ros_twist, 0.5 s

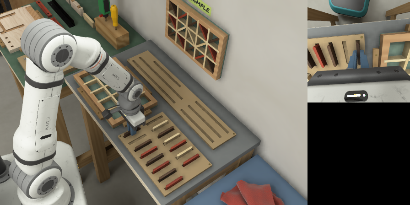R 388 158 14, 0 0 -100, -27 96 0, 8. Camera 195 -602 1049, 23 62 -75, 94 -34 0

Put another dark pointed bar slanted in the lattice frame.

twist: {linear: {x: -0.001, y: 0.003, z: 0.032}, angular: {x: 0.00, y: 0.00, z: 0.00}}
gripper: {position: 0.000}
